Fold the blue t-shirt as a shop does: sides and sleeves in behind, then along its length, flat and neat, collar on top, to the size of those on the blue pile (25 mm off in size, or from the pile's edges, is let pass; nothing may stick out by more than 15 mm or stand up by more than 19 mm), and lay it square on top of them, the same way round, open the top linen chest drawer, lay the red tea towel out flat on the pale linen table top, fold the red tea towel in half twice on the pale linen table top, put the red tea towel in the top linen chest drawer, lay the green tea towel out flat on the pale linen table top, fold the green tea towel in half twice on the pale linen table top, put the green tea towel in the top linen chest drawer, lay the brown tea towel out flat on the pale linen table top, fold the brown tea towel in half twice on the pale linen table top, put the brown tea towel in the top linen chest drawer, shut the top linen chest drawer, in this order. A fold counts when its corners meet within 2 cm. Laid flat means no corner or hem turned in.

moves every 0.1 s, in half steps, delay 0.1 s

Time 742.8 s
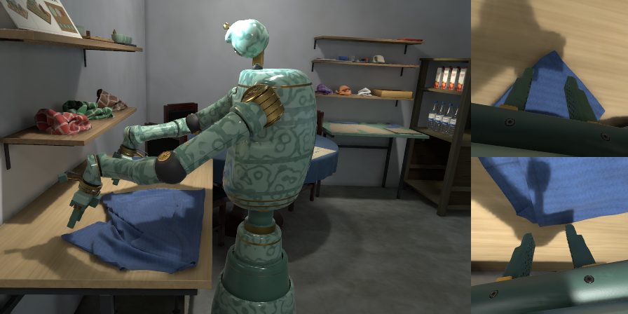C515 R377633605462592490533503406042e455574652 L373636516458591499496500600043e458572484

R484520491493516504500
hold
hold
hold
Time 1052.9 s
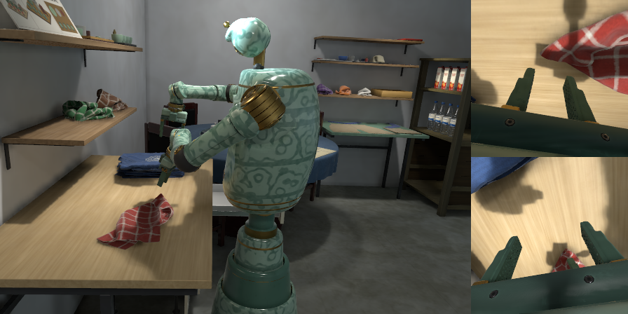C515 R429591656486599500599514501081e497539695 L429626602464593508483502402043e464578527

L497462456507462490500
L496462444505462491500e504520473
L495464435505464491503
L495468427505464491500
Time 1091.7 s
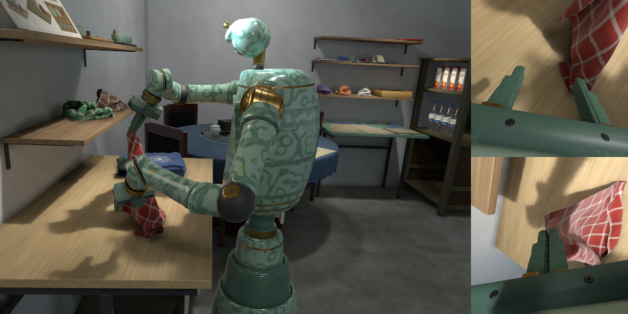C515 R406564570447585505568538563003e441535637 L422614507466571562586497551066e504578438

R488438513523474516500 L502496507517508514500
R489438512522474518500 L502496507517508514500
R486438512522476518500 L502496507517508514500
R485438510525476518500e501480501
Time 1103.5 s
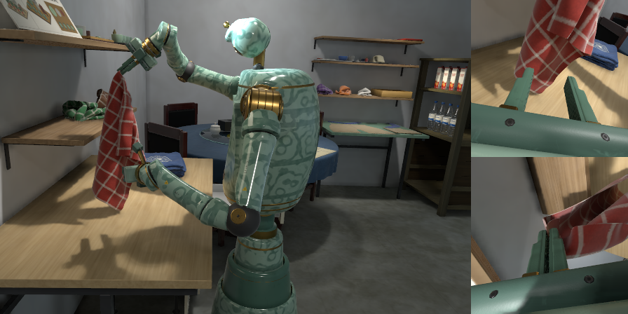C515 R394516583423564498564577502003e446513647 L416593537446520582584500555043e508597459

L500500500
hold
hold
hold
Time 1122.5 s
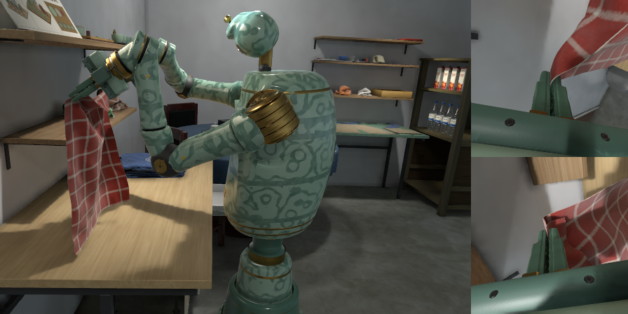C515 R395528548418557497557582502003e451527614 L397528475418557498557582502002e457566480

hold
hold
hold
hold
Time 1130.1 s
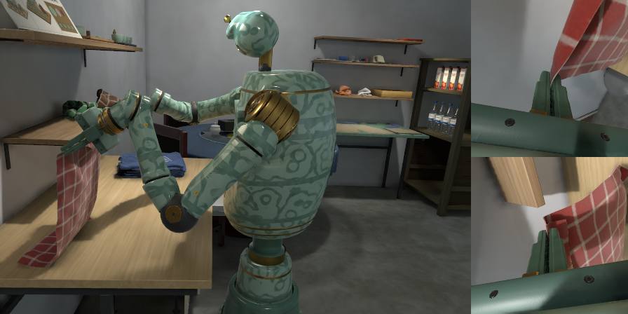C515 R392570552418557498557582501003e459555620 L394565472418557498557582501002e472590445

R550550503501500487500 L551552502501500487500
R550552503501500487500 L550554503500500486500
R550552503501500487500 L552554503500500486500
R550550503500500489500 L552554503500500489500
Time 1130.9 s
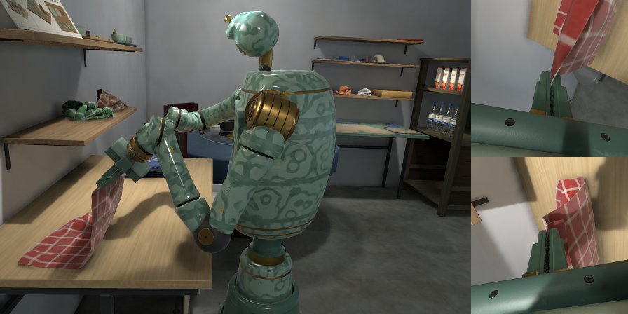C515 R413592553429571498570571502003e467564624 L415587473429570498570571501002e492602445

R547546503501500487500 L550550503500500489500
R547546503501500487500 L547550503501500487500
R545546502500500486500 L547548503501500484500
R545544502500500486500 L547548503500500483500
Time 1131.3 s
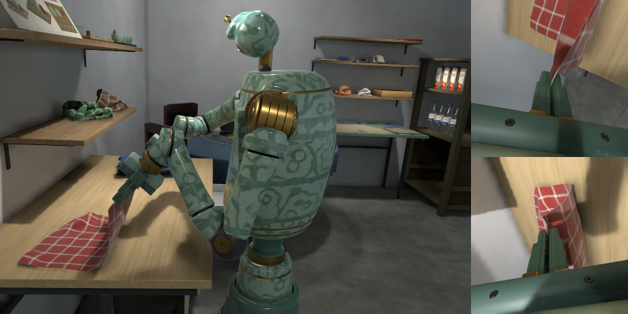C515 R423602554436577498577564502003e471567626 L426597474436577499577564502002e502606445

R544544503500500486500 L548548502500500486500
R544544503501500484500 L548548502500500486500
R544542503501500484500e510506504 L547546500501500484500
R542542502501500484500 L545546502501500484500
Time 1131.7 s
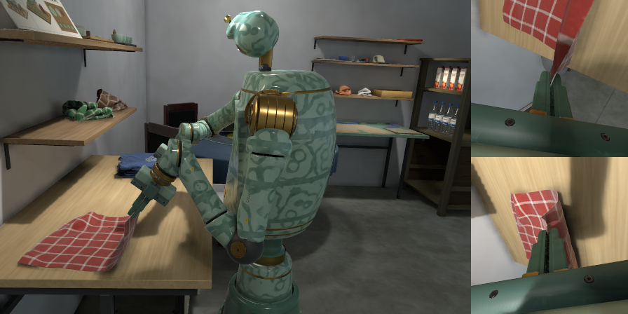C515 R432611555444583499583556502003e474570627 L436608474444583499583556502002e512607444

R542544502501500484500 L545548502500500486500
R542542502501500484500 L547548503500500486500
R542540502500500486500 L547546503501500484500
R542542502500500486500 L545546502501500484500
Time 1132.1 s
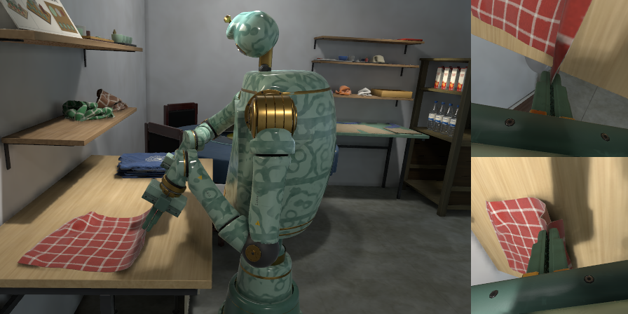C515 R441620555454589499589546502003e477572627 L445618475453588499588547502002e521608442

R541542503500500486500 L544546503500500486500
R541542503501500484500 L544546503500500486500
R541542503501500484500 L545546502501500484500
R540540502500500486500 L545546502501500484500
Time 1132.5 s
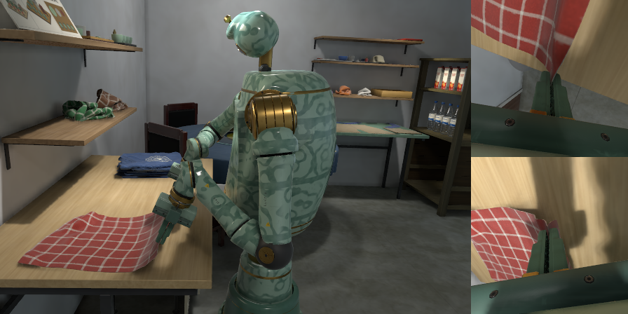C515 R450629556463593499593537502003e480575628 L455627475463593499593537502002e529607439

R537538502500500486500 L541544503500500486500
R524522501 L526526502500500492500
R510508501
hold
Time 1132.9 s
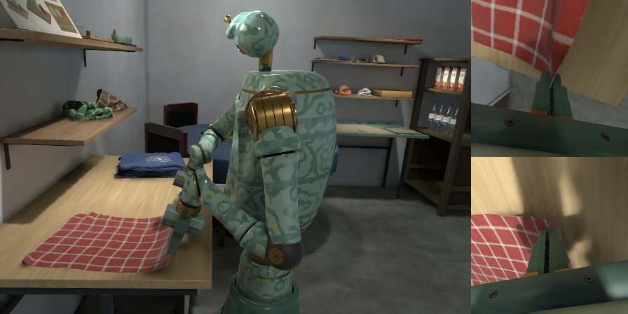C515 R455635556469595499595531502003e482577628 L460633476469595499595531502002e533606438

hold
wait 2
L500500500
R497500500
L499500499
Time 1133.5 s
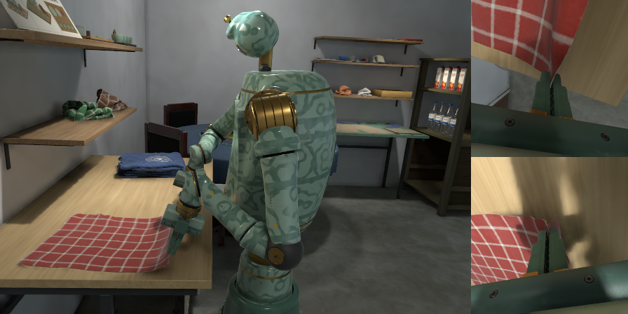C515 R455635556469595499595531502003e482576628 L460633476469595499595531502002e533606438

hold
L500500500
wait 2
R511508500500500494500 L516510501500500494500
R521518501500500489500 L531520502500500492500
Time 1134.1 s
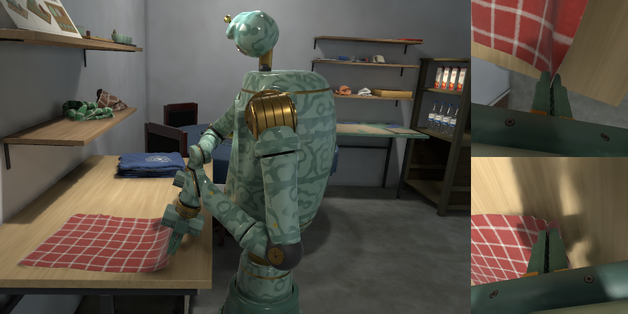C515 R454635556469595499595531502003e482577628 L460634476469595499595531502002e533606438

R526520502500500489500 L540524502501500490500
R524518504500500489500 L538524503501500490500
R523518502501500487500 L535524503500500489500
R521518504501500487500 L531522502498500490500
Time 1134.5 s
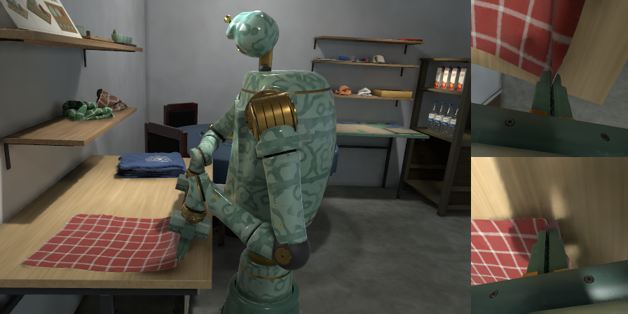C515 R460639557478597499597522502003e484577628 L468639476476597500597524502002e538605437

R520518502500500489500 L530520501500500492500e513494493
R521518501500500489500 L530518501501500490500e511494491
R520516499500500489500 L528516502501500490500
R517514502500500489500 L526516502500500492500
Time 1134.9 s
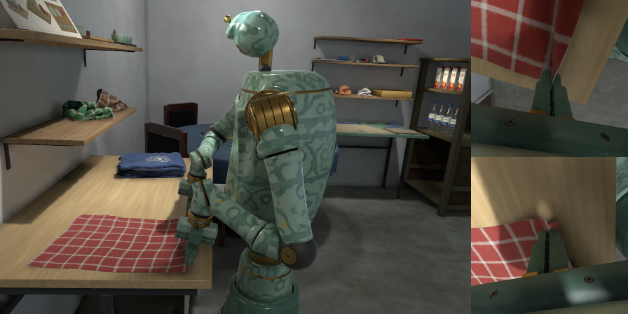C515 R464643557486599500599514502003e484578628 L474643477482598500598518502002e541604435

R517514502501500490500 L524516501498500493500
R516514501501500490500 L521514501500500494500
R514514500500500492500 L518514501501500493500
R514512500500500492500 L517512500
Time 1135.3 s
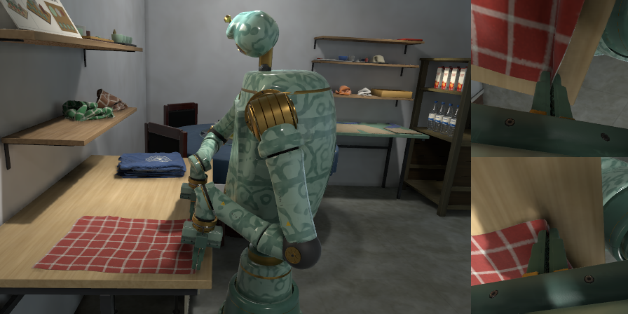C515 R467646557493600500600507502003e485578627 L479646477487599500599513502002e543603435

R510508501500500494500 L511510500500500494500
L506508500500500497500
hold
L501504501
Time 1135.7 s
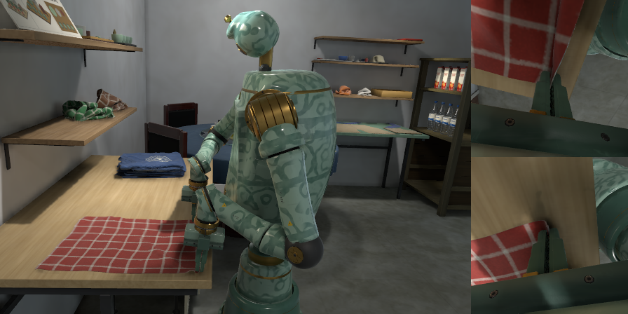C515 R469648558496600500600504502003e485579627 L481647477489599499599511502002e544603435

hold
R500498500500500497500
R500486500501500490500
R497472500501500482500
R497466500501498476500
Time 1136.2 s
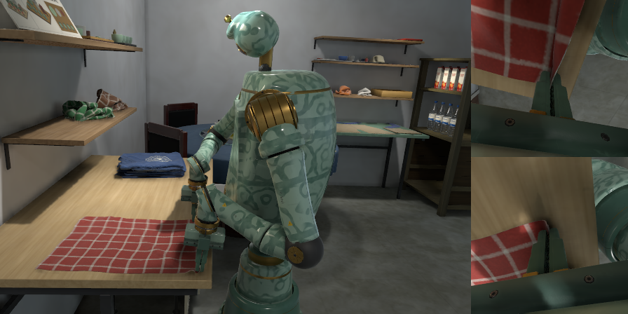C515 R469646558501600500600499502003e482577627 L481647477489599499599511502002e544603435

R497470500499498475500
R500476500501500473500
R500480500502500469500
R501482501502500469500
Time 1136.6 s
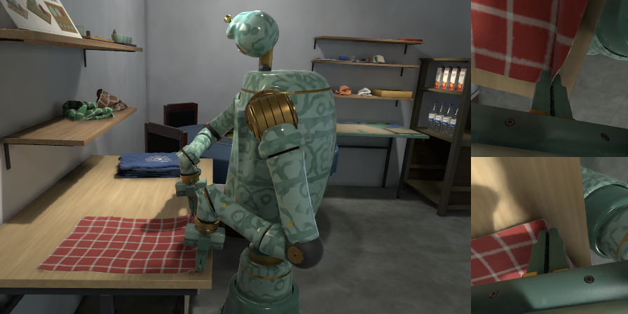C515 R469640557520598500598480502003e476574625 L481647477489599499599511502002e544603435

R501482501502500469500
R503486500501500467500
R503488500501500470500
R500492500501500482500
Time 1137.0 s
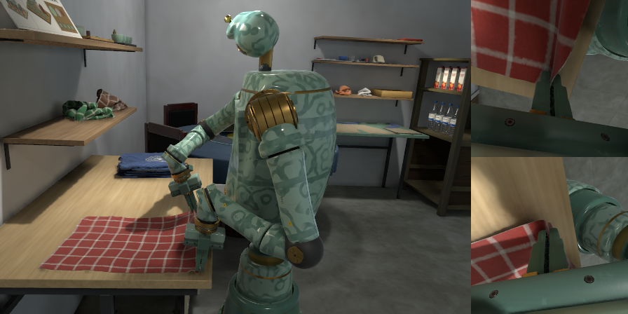C515 R469637557542591501591458502003e471572622 L481647477489599499599511502002e544603435

hold
hold
R501500501
hold
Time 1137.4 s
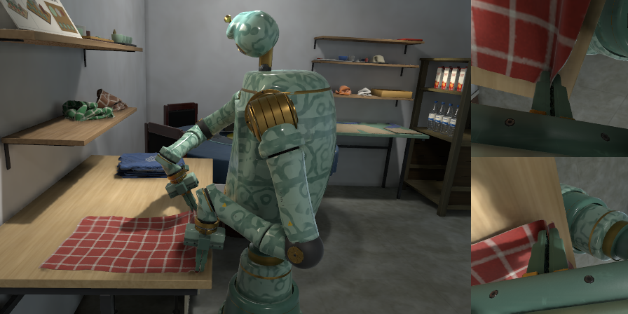C515 R469636557547588501588453502003e470571622 L481647477489599499599511502002e544603435

hold
hold
R507506501500500492500
R516514501501500482500
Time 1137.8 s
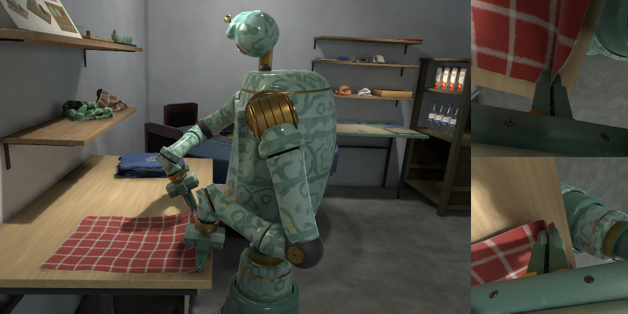C515 R470636557549587501587451502003e470572622 L481647477489599499599511502002e544603435

R517518500499500477500
R514516500499500477500
R513514501501500479500
R510514501502500480500
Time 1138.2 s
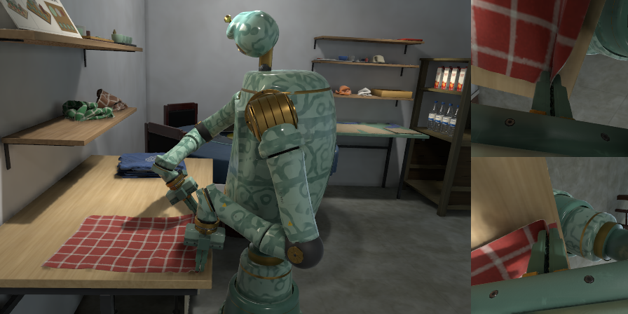C515 R473640558562578501578438502003e470574618 L481647477489599499599511502002e544603435

R504514498501500487500
R500512500500500497500
R497512500
R494512500500500503500
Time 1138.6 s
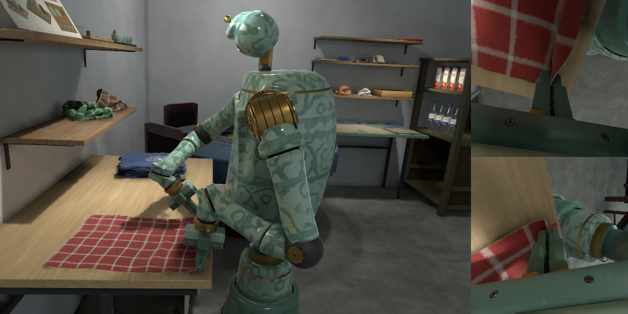C515 R473643558566575501575434501003e469576616 L481647477489599499599511502002e544603435

R493512499500500503500
R490510499500500503500
R487510499500500503500
R487508499500500503500
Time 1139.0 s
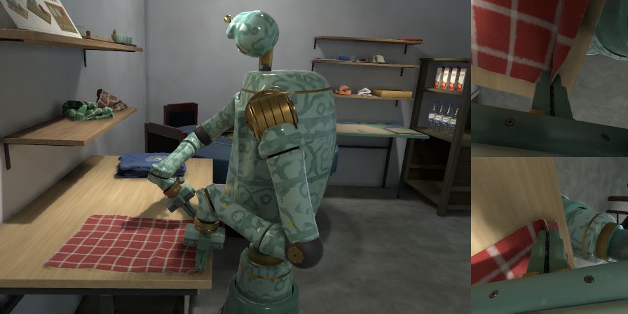C515 R471645558565576502576435501003e469577615 L481647477489599499599511502002e544603435

R492504500
hold
hold
hold
R501502499499500516500 L500504500500500497500
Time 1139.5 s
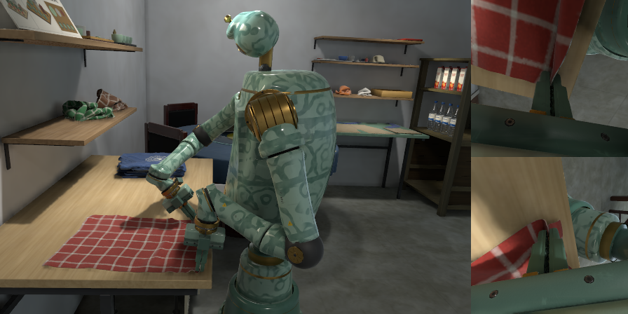C515 R470646558564577501577436501003e469577614 L481647477489599499599511502002e544603435

R503502500499500530500 L501502499
R504500501500500535500 L503500500501500496500
R503500500500500535500
R501502499498500534500 L500500500500500497500
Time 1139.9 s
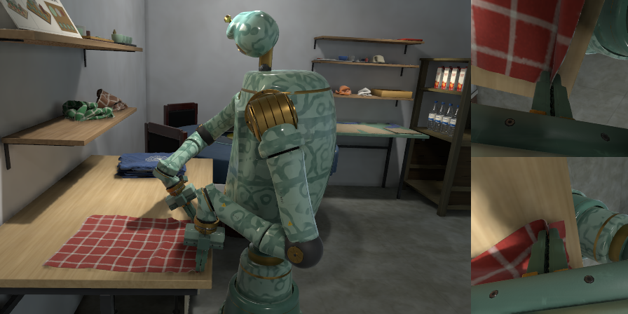C515 R470646558548588501588452502003e474576620 L481647477491600500600509502002e544603436

R500500500498500534510 L500498500500500497510
R503498500499500530507 L503498500500500497506
R506498500501500525520 L503500500501500496511
R507500498499500521500 L503500500500500494500
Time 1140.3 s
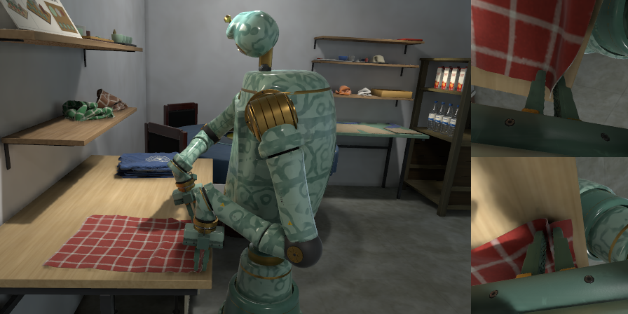C515 R471646558526597501597474502009e478576624 L481647477493600500600507502006e544604437

R508500500498500517520 L504498501500500494511
R510500501499500516500 L507498501
R510500501500500517514 L508498500500500497509
R507498501500500517500 L507498498498500496500
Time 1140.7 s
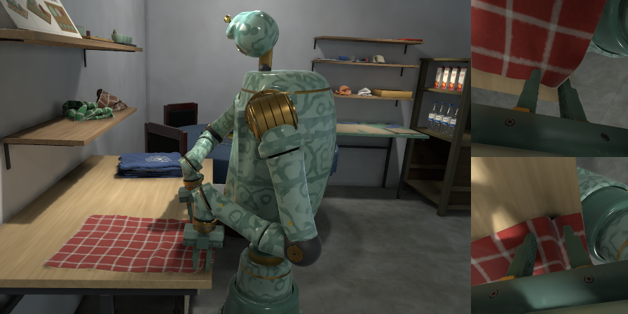C515 R472646558513599500599487502049e482577627 L482647477496600500600504502034e544604439

R506498500499500516509 L506498500500500494506
R503496500499500513500 L504496501
R500492500500500511500 L503494500500500497500
R500486500 L501486499
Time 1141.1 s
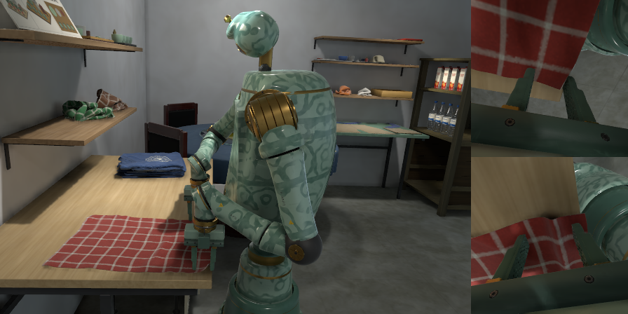C515 R473646558502600500600498503060e484577628 L483646477499600500600501502040e545604442

R501480499 L499478499
R500470500 L496470502
R501460501 L493462502
R501454501 L490452502
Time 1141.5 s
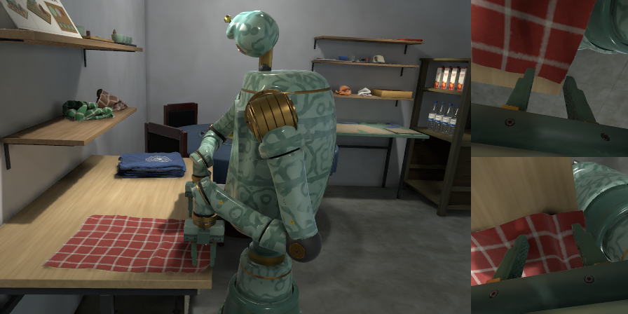C515 R473640558500600500600500503060e483575629 L483641477500600500600500502040e545605449

R501454501 L492452500
R500470500 L494470500e506496572
hold
L500498500500500500500
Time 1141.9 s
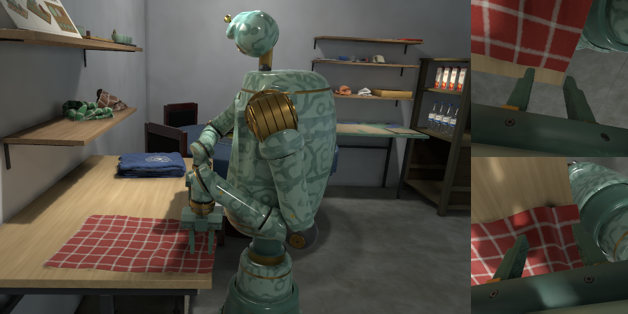C515 R473633558500600500600500503060e481573630 L481633477500600500600500502040e546605462

hold
hold
L500500500
hold
hold
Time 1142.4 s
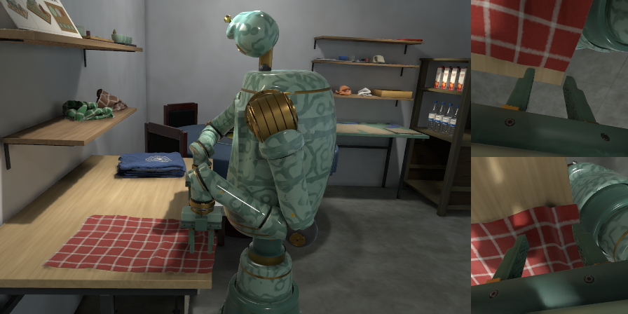C515 R473633558500600500600500503060e481573629 L481633477500600500600500502040e546605462

hold
R484494499500500503497 L490512490500500506497
R470490499500500506494 L477526481499500513500
R460488498 L465530478499500516495
R458488498500500506497 L460524481502500516493
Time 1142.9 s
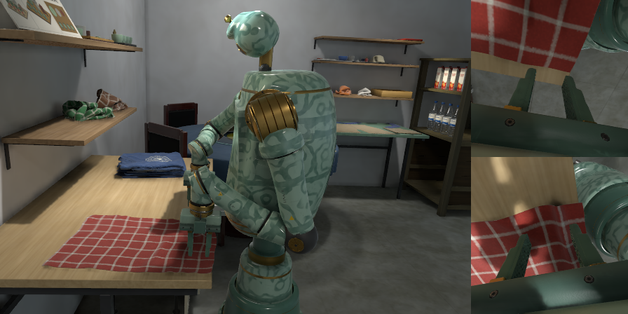C515 R469632558498600500600502502054e479572629 L478637475494600499600506502033e543606446

R453490500 L456516488502500516500
R453490500500500506494 L452508493500500517500
R448488497500500506500 L446502496500500511500
R445488497500500506496 L443494499502500507495
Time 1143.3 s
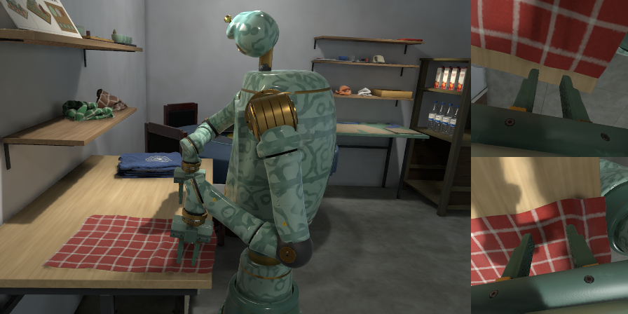C515 R459630557495600500600505502045e476570628 L468640472483599499599517502030e536606438

R442490500499500507500 L435488502
R439490500499500507494 L427484505
R435490499500500506500 L420482506500500503500
R432492499500500506496 L417480506500500503495
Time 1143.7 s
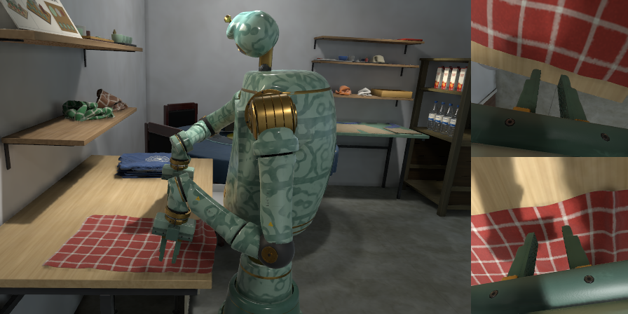C515 R446628557491600500600509502035e472568626 L454637473481598499598519502025e522608443

R431490498499500507500e485502486 L417478506500500503500
R431492498500500508493 L418478508502500504496
R429492499500500508500 L418480508500500506500
R426492499499500510495 L418482508500500506496
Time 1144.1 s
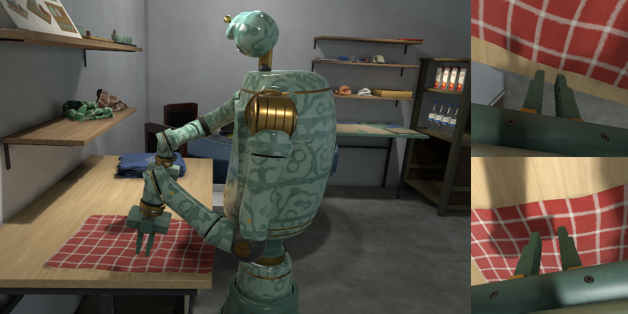C515 R432626557486599500599514503024e468568622 L436633474479598500598521503016e506607448

R425492501500500511500 L418480508499500507500
R425494501500500511493 L420480509500500508497
R422492501500500511500 L420480512
R422492501499500510496 L418480513500500506500
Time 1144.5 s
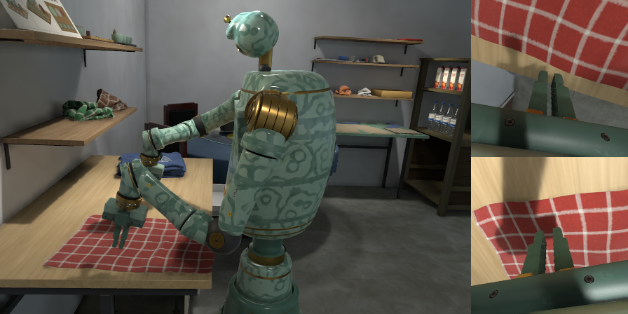C515 R415625557479598500598521503012e464568618 L418630476476597499597524502007e491602450

R421494502499500510500 L417478515500500508500
R418494502499500513495 L414478515500500508492
R417494501499500513500 L414478515500500508500
R422496501499502510500 L420480515
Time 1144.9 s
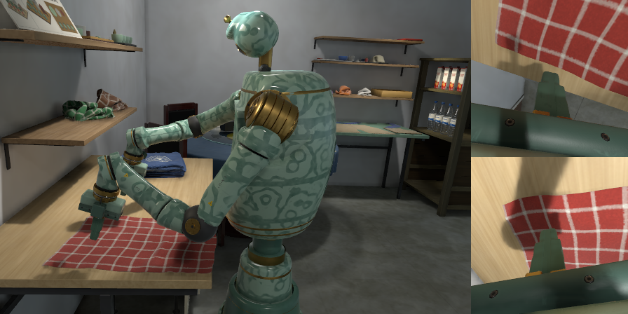C515 R398624557473596499596527503000e460567611 L400626479472596499596528502000e476594452

R449496501 L449486510500500506500
R483498500502500504500 L483494503
L501498499
hold
